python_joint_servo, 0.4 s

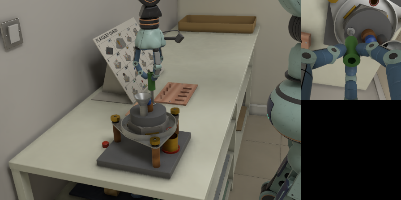R joints -30 28 91 -1 57 -44, 459 273 261, -1 2 -100, 26 97 2, 18, tips 0 -16 146, 14 8 147, -16 9 146. Torso joints 318. Base. Camera 87 1248 647, 33 -85 -41, -94 -34 -5
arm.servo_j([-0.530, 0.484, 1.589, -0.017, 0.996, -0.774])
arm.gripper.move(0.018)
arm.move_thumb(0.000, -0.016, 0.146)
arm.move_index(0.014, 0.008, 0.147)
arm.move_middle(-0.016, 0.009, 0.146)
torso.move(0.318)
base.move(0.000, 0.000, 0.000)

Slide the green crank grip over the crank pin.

arm.servo_j([-0.527, 0.543, 1.634, -0.018, 0.893, -0.774])
arm.gripper.move(0.003)
arm.move_thumb(0.000, -0.008, 0.143)
arm.move_index(0.003, 0.003, 0.141)
arm.move_middle(-0.005, 0.004, 0.141)
